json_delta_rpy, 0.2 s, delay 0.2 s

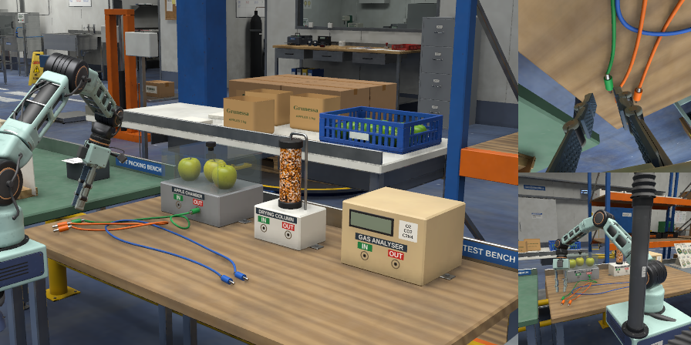R 463 308 70, -36 12 -93, -35 -94 1, 32. Base. Camera -739 -1525 651, 72 66 -22, 67 -74 0

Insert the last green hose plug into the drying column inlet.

{"arm": {"position": {"x": -2.0, "y": -2.9, "z": -17.8}, "rotation": {"roll": -0.4, "pitch": -0.8, "yaw": -1.7}}}
